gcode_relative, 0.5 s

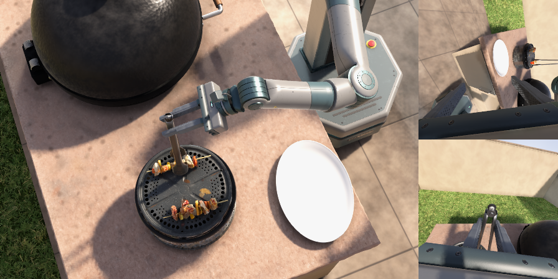R 418 -888 515, -17 -89 -42, -98 19 0, 33. L 699 -19 312, -15 -69 -71, -15 -69 71, 128. Camera 1067 -931 2080, -34 8 -94, 36 93 -5

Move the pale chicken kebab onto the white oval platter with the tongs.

T1 G91 G1 X-0.3 Y0.3 Z0.8 A0.1 B0.3 C0.0 S23.0
